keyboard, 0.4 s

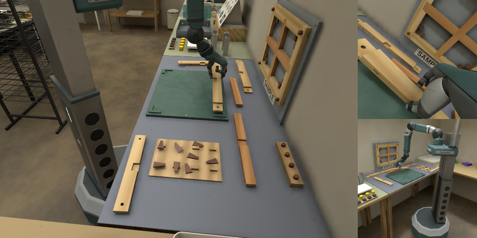R 189 484 959, 1 100 9, 100 0 -10, 19, tips 15 24 124, 15 71 125, 6 45 63. Base. Camera 1366, 1 62 79, 100 -1 0

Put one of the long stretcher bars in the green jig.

> a1 f25 w2 x15
